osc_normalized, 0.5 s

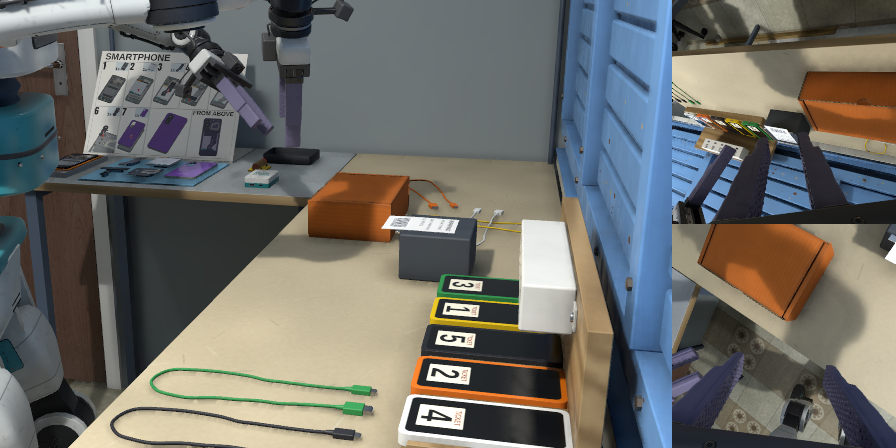R 517 39 217, 1 34 -94, 0 -94 -34, 90. L 477 186 195, 46 -69 -55, 57 71 -41, 32. Base. Camera 376 -1317 441, 15 95 -28, 99 -16 0

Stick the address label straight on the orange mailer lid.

[-0.247, -0.489, 0.340, 0.006, 0.002, -0.003, -0.25, 0.420, -0.510, 0.112, -0.498, 0.073, 0.218, 0.50, 0.000, 0.000, 0.000]
